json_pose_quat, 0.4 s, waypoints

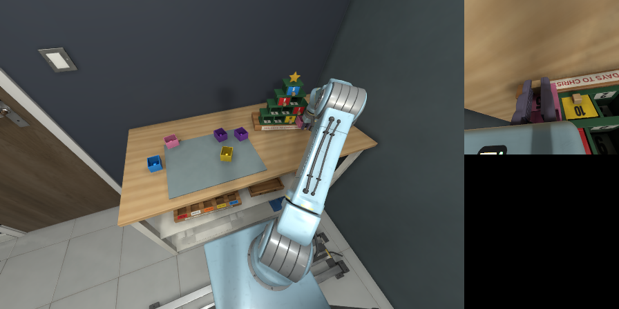R 543 -435 72, 13 -3 -99, 27 96 0, 14. Base. Camera 14 160 626, 63 -21 -75, -32 -95 0
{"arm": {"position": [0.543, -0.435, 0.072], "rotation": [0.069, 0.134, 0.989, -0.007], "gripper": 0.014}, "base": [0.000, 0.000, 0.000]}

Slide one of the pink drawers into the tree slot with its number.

{"arm": {"position": [0.547, -0.436, 0.071], "gripper": 0.000}}
